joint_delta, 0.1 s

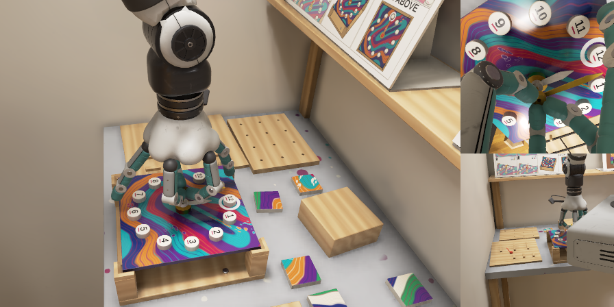R joints 46 28 126 0 26 92, 349 -294 99, 0 0 -100, -73 -68 0, 8, tips 0 -12 133, 89 -29 145, 8 11 133, -6 8 132, -94 -31 143. Torso joints 787. Base. Camera -54 -497 510, 77 25 -59, 35 -94 5

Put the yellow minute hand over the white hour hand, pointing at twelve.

R499500500498500500492t501509493i501500500m496492494r502498498l500500500 B500500500
